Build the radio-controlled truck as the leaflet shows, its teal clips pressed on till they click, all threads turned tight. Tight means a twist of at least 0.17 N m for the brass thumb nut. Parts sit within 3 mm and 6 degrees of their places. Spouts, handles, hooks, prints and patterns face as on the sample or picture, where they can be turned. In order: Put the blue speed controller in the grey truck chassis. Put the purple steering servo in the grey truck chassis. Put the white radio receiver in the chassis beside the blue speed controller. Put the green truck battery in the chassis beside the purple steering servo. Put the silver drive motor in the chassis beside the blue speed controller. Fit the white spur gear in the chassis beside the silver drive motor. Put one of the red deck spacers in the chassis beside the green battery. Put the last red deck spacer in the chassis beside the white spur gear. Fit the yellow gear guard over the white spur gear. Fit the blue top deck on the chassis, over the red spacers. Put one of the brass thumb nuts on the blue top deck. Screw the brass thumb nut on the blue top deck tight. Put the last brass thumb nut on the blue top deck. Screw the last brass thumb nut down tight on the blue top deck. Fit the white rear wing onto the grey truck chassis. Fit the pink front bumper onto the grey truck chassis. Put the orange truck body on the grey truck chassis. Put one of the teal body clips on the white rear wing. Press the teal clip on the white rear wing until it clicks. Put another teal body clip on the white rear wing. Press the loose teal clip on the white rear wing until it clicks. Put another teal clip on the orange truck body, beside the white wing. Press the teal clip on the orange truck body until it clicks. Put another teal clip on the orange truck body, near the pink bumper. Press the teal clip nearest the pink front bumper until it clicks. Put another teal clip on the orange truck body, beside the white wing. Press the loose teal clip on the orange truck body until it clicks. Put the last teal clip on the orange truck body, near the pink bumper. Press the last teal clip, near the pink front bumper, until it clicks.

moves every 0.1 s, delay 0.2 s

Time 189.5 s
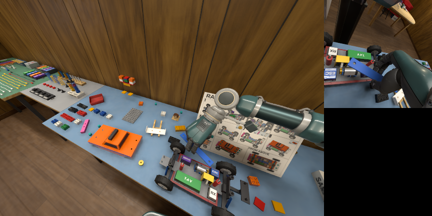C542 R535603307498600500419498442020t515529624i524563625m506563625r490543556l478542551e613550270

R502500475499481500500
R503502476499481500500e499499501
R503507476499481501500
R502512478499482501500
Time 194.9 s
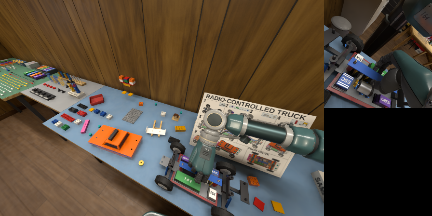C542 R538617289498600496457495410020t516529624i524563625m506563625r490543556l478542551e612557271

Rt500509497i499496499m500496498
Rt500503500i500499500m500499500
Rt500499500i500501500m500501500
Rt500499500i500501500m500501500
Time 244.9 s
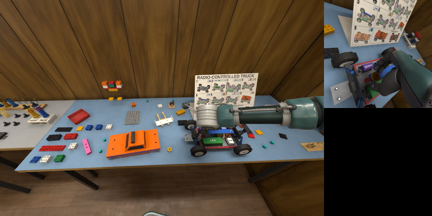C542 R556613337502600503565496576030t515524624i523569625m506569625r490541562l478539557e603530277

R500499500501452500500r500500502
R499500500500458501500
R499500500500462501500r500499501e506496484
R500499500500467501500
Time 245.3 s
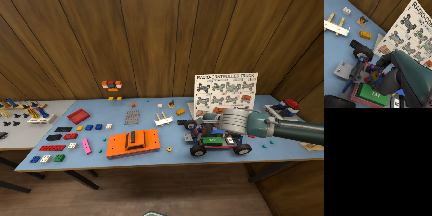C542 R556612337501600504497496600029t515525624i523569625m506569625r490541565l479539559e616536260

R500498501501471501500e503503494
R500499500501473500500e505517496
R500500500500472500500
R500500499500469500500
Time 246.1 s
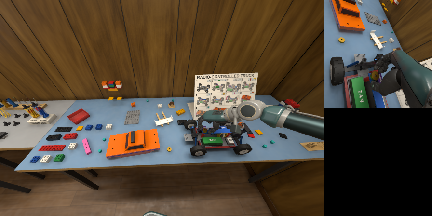C542 R557612338498600502419497558029t515525624i523569625m506569625r490540566l479539560e619543256

R498501500501445501500
R498500500500444500500e472506545
R498501499500445499500
R498500500500445499500
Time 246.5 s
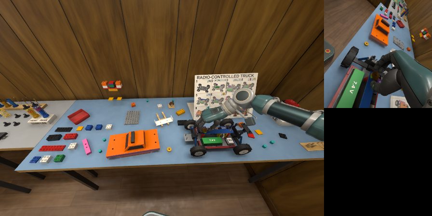C542 R556613338496600501400496495029t515525624i523569625m506569625r490540566l479539560e613550269

R499501500500445499500e463502540
R499501500500446499500
R499500500500454498500e471497524
R500500499500465498500
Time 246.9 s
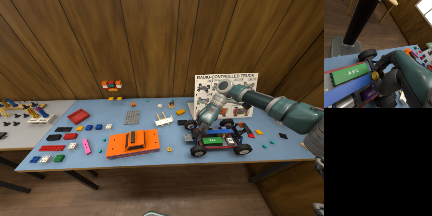C542 R556613337496600498433496426029t515525624i523569625m506569625r490540566l479539560e600551285

R500500499501481499500
R500500499501493499500
hold
hold
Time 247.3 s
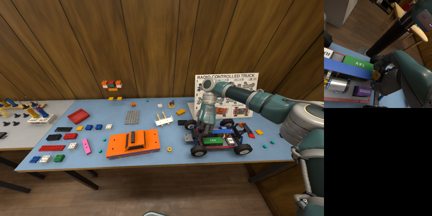C542 R556613337498600497478497403029t515525624i523569625m506569625r490540566l479539560e592551292

R498499500500501500500t500502500i500498500m500497500
R498499500500502500500t500504500i500495500m500495500
R499500499m500495500
R499500499500502500500t500504500i500495500m500495500
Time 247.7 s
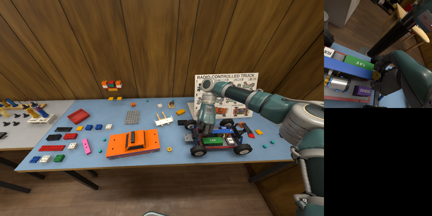C542 R556613337499600498478497402027t515526624i523568625m506568625r490540566l479539560e591550292

Rt500503500i501500500m500495500
R499500499500504500500t500503500i500501500m500495500
R500500499500513499500t500502499i500497499m500499499e505499496
R500500499500525499500t501508498i499494499m500496498r500501498l500500498
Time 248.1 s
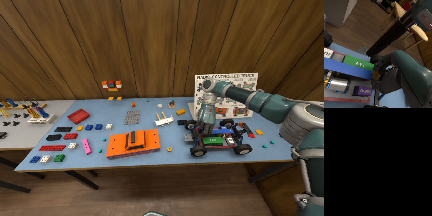C542 R556613337499600497476497403019t515530624i524565626m506563626r490540566l479539560e592551292

R500500499500539500500t502512497i499492498m500494497r500500497e522502481
R500500498500549501500t503513496m500493497l501500497
R500499498500554500500t503514496i499492498m500492497r500500497e534500465
R499500498500555500500t503515495r500500497l501500497
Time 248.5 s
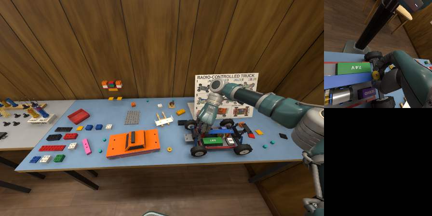C542 R557614337498600498438497421017t514531624i524563625m506562625r490540564l479539558e597551288

R499499498500555500500r500500497e533497456
R499499497501555500500m499493497r500500497l500500498
R499500497501555500500r500500497l500500498e525490456
R498499498501554501500
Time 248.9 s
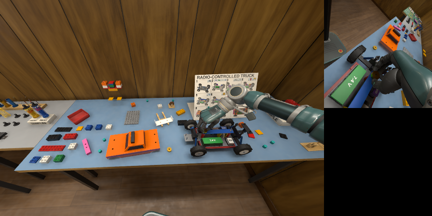C542 R557613338497600500401497488016t514531624i524563626m507562625r491540561l479539555e610551273

R498499498500546501500r499501498l500501498
R498500498500537500500e505480482
R497500498500533500500e499473491
R497500498501531500500t504515496i498492497r500501499l500501499
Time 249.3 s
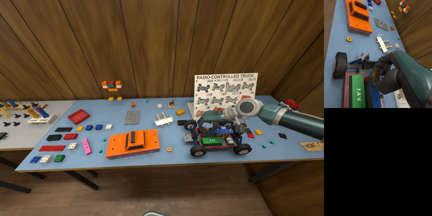C542 R557614338497600502416497555016t514531624i524563626m506562625r490540558l479540553e618546258

R497500498501529500500e500491495
R497500498500528500500e503507496
R497500498500528500500r500502499l500501499e504517498
R497500499500532499500e503525503
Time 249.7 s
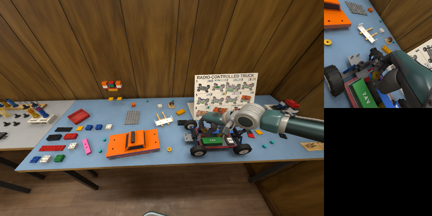C542 R557614338498600504447496585016t514531624i523562625m506561625r490541557l478541552e618537255

R497500499500540499500
R498499500501546500500
R497499500501550499500
R497499500500553499500e476500545
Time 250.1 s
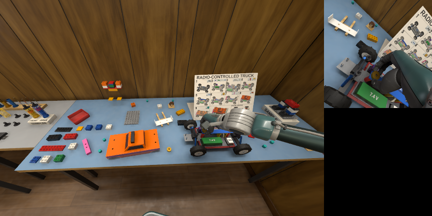C542 R557614337500600503495497600016t514531624i523563625m506561625r490543556l478542551e619545256

R497499501500555499500
R497499501500556499500e467502548
R498499501500555499500
R497499501500555499500e463495539
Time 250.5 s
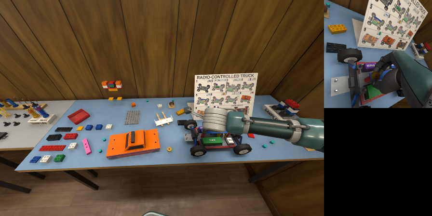C542 R556614337502600503565497576016t514531624i523563625m506561625r490543556l478542551e610546273

R497500501500555499500e459479535
R498499501500552499500e459469528
R498499501500544499500e467474519
R499499501500532500500t505515495
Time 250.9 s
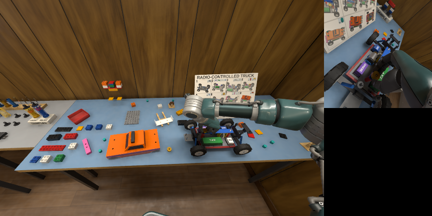C542 R556614337503600501600497509016t514531624i523563625m506561625r490543556l478542551e595543289

R499499501499517500500
hold
hold
R499499501500499500500t505514496i499493498m500494497
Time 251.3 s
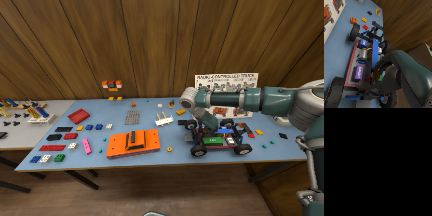C542 R556613337503600500596497471016t514531624i523563625m506562625r490543556l478542551e587537294

Rt502506498i500497499m500497499
R499499501500498500500t500499500i500501500m500501500
R499499501500496500500t500499500
R499499500500487500500t500498500i500502500m500502500e502493497
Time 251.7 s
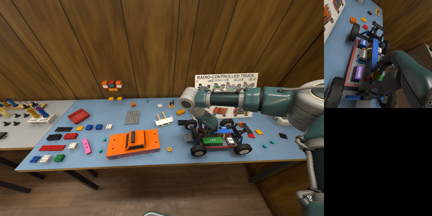C542 R556613337503600500596497472017t514531624i524563625m506562625r490543556l478542551e587537294

R498499499500475499500t501498500i500502500m500502500
R498498499500462499500t501497500i500504500m500503500
R499498498500452500500i500502500m500503500
R500497498500448500500m500502499e529489472
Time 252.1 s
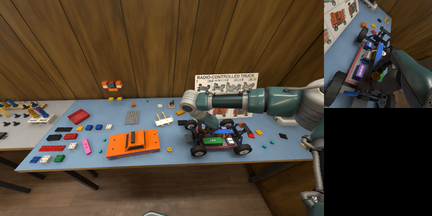C542 R556614337504600500600496496023t514528624i524566625m506565625r490543556l478542551e588535292

R499498498500447500500t500499500m500502500r500499502l500499502
R499498498500447500500i500501500r500499504l500499503e534495462
R499499498500447500500t501499500r500497505l501498506e540510456
R499499499501447500500r500499506l500499504
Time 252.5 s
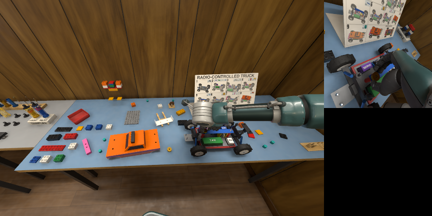C542 R556613338503600503576496565027t514526624i524568625m506568625r490542557l478541552e598531282

R500500499501447500500l500500503
R500499499500451500500t500499501r500500504l500500502
R500500499500456501500e514498470
R499500500500462501500
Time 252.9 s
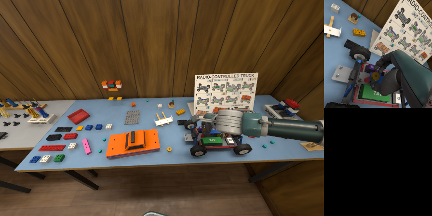C542 R556612337501600504510496599028t515525624i524568625m506569625r490541563l478540557e613535264

R500499501500468501500r500500501l501500501
R500499501500472500500e502499495
R500499501500473500500e505511496
R500500500500472500500l500499501e508525496
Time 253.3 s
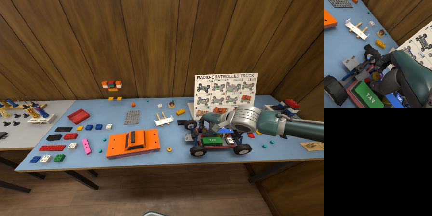C542 R557613337499600503459497591029t515524625i524568625m506569625r490540566l479540558e616533256

R500500499500470500500e508534498
R499499499500469500500e505537503
R498499499501467500500e502537507
R499500499501459500500
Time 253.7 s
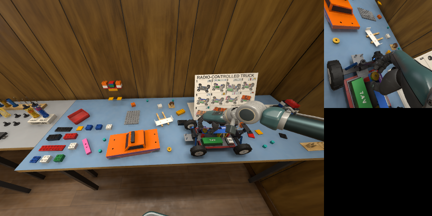C542 R557612338498600502426497567029t515524625i524568625m506569625r490540566l479539559e619541255

R499500499500451500500
R498499501500447500500
R498499501500446500500
R498499500500446500500e471505544
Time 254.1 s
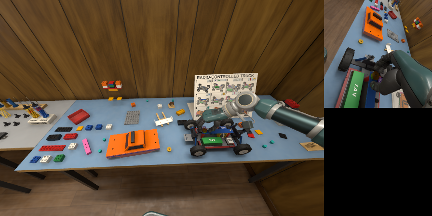C542 R557613338497600501401497513029t515524625i524568625m506569625r490540566l479539559e617553262

R498500499500446500500
R499500500500446499500
R499501500501446498500
R499500500501446498500
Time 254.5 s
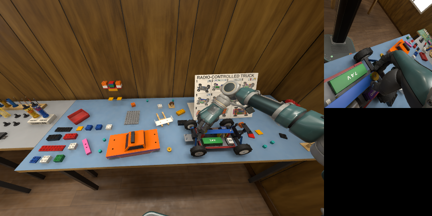C542 R556613337496600498420496440029t515524625i524568625m506569625r490540566l479539559e606556279

R498500500501446498500
R499500500500446498500
R499501500500447498500
R499500500501455498500e477455513
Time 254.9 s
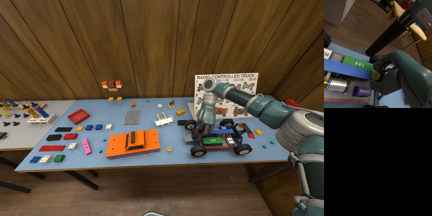C542 R556613337498600497484497401029t515524625i524568625m506569625r490540566l479539559e593557291

R499499499501467498500
R500498499500482499500
R500501499500493500500
hold
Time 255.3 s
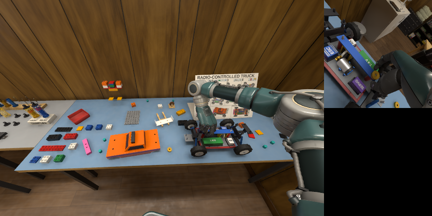C542 R556613337501600498540497408029t515524625i524569625m506569625r490540566l479539559e586545296

hold
Rt500504500i500498500m501497500
R499499499500501500500t500507500i500496500m501495500
R499499499500502500500i500496500m500495500
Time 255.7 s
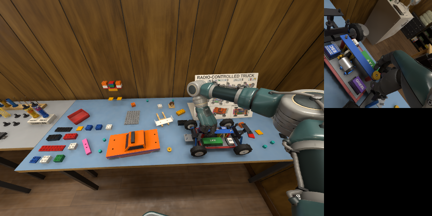C542 R556614337501600498542497410029t515525625i524568625m506569625r490540566l479539559e585545296

Rt500506500i500496500m500495500
R499500499500502500500t500501499i500496500m500499500
R499500499500504500500i500495500
R499500499500512500500t501512497i499496499m500494498r500500499l500500499
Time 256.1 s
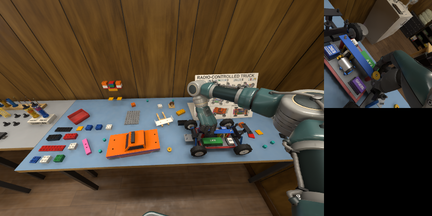C542 R556613337501600498541497409020t515530625i524564625m506564626r490540566l479539559e585545296

R499500500500523499500t502523493i499493497m499490496r500500497l501500497e502504499
R499500500500536500500t503524493i498493497m499489496
R499500499500545500500i499492497r500500497l501501497e514507491
R500500498500549500500t503520493i498491497m500489495r500500497l501500498
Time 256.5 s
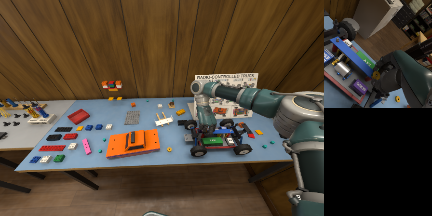C542 R556614337501600497518497402017t514532624i524563625m506564626r490540564l479539558e586546296

R499499498500550500500t503522492i498490497m500488495l500500498e525505481
R499500498500551500500t503525490i498489496m499487494r500500497l500500498
R499500498500551500500t503527489i498488496m499486494l500500498e531500471
R498500498500551500500t502520493i499492498m499489496r499500497l500501498
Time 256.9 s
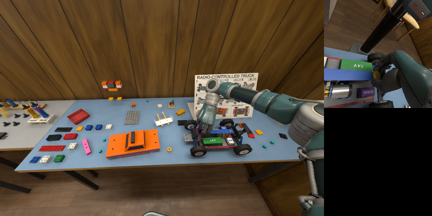C542 R557614337498600498450497414016t515532625i523563625m507563625r491540561l479539555e594549290

R498499498500551500500t503522492i499491497m500488495l500501498
R498499498500551501500t508525491i498490497m499487495r500501498e530496461
R499499498500551500500t512528489i498489496m499488494l500501499
R500499498500551500500t515529489i498489496m499488494l500501499
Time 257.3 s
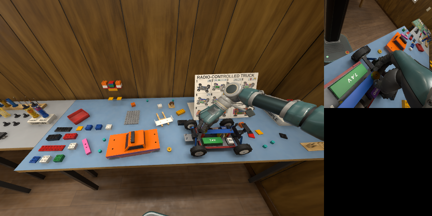C542 R556614337497600499405497469014t507532624i524562625m507562625r490540558l479540552e607548277

R499499497500550500500t517526489i497487495m500492496r499501499e518489464
R498499497501544500500t517525490i497485495m500493497
R497500497501538500500e504478482
R497500497500535499500i497484494r500502499
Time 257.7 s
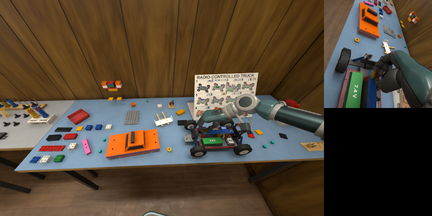C542 R557614338497600502408496539009t507536623i524563625m506558623r490541557l478541551e616545261

R497500498499530499500t518525489
R497500498500526499500e493475500
R497500497500524499500t520526489i496485494e496486500
R496500497500523499500e501502499
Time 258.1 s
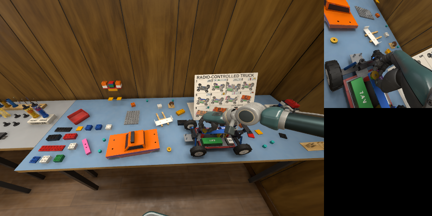C542 R557614338498600503436496577009t507536623i525562625m506558624r490543556l478541551e616534257

R496500498500527499500e507520498
R496500498500533499500t522526489i496484494e508533501
R497499499501536499500e505533506
R497499499501534499500
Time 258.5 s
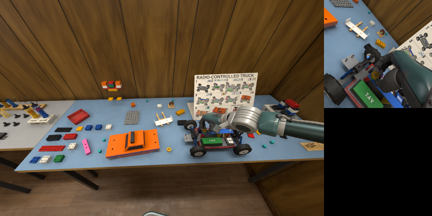C542 R557614337499600503468496595009t506536623i525562625m506558624r490543556l478541551e616534256

R494499499501529499500t521523489i496483493
R493499499500523499500t510523490i497485495m500494498
R493498499500518499500
R492498500500513499500
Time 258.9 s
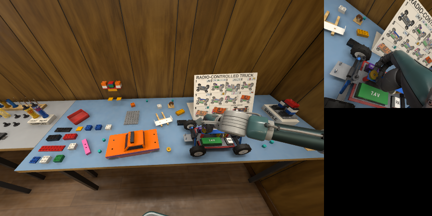C542 R557614337500600504513496599001t507541621i523562625m506552621r490543556l478541551e616542260

R493498500500510499500
Ri498485495m499495498
R493498500500501499500
hold
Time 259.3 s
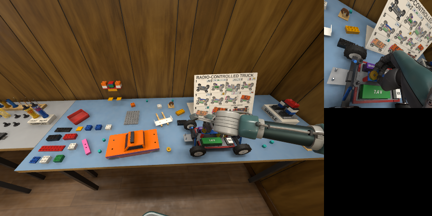C542 R557614337501600504532496595000t506545620i524561625m506552622r490543556l478541551e614543265

Rt512518493i497485495m500494497
hold
Rt512509497i498490497m500499499r500499502l500499501
Rt510492502i499500499m500509501r500499503l501498505
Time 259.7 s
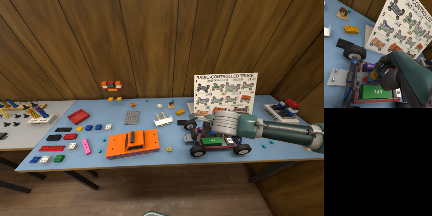C542 R557614337501600504533496594000t505546620i525561625m506552622r490543556l478541551e613543265

R492499499500497499500t507480504i500507500m501516503r500498508
Rt508478504i500508500m501517503r500499505l500499504
R493499499500497500500t510477505i499507501m500510502l500500502
R495499500501497499500t515483503i499503500r500500502l500500502
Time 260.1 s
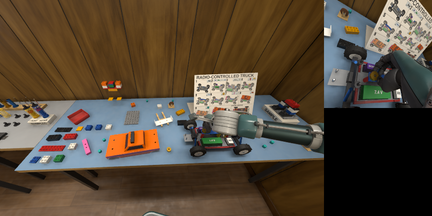C542 R557614337501600504531496595009t503540620i524565625m506563624r490541561l479539555e613543265

R500499500501490499500t506496501
R502499500500481499500t501503500i500499500m500499500r500500502l500500502
R502499499500470500500r500500502e511499476
R500499499500463500500l501500502
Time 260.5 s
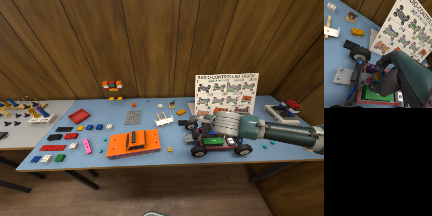C542 R556614337501600504521496598035t518520625i523569625m506570626r490541564l478539558e615543264

R499499499500462500500t499502500r500499501
R499499500500465500500
R499499500500467500500
R499499500501469500500
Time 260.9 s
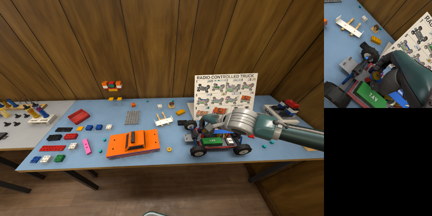C542 R556614337499600503471497596029t515524625i523569626m506569625r490541566l479539560e619542256

R500500500501470500500e502514499
R499500500501472500500e503523500
R499500499500474500500
R498499498500482500500
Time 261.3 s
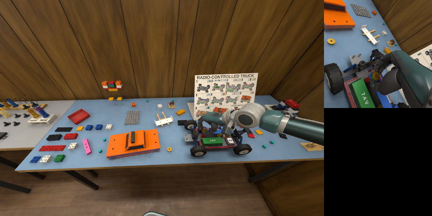C542 R557614338498600503433496575029t515525625i523569626m506569625r490540566l479539560e620543254

R498499499
R498500499500498500500t498501499
hold
Rt498502499
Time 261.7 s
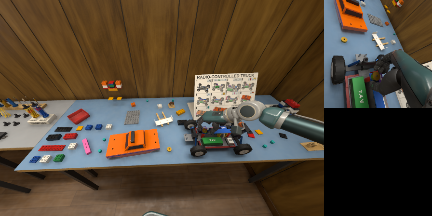C542 R557613337497600503420496559030t517524625i523569626m506569625r490540566l479539560e620548255

hold
Rt497503500
Rt498501500i500495500m500496500
Rt499500500i500494500m500495500
R499500500500501500500i500493500m500495500
Ri500493500m500495500
Ri500493500m500495500
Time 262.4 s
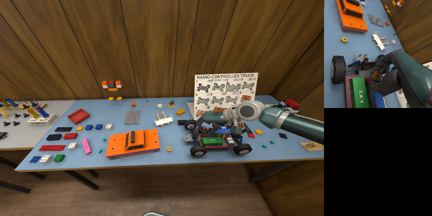C542 R556613337497600503420496559027t516523625i523565626m506566626r490540566l479539560e620548256

R499500499500501499500i500499499m500495500
Rt499504499i500496498m500499499
R500500498500501500500t500512498i499493498m500496498r500500499l500500499
R500499499500503500500t501521495i498487497m500492496r500500497l500500497
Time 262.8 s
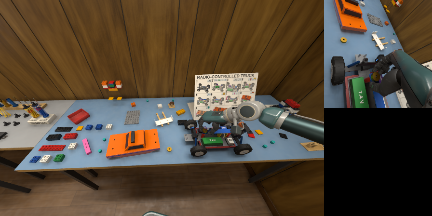C542 R556613338497600502421496561024t516522625i524561627m506561626r490540566l479539560e620548255

R499499499500509500500t501529490i497483494m499486493
R499499499501516500500t499526491i496483493r500500497l501500497
R500499499501524500500t498526491i496483493m499484493r500500497l501501498
R500499500500529499500t499524491i496485494l501501498
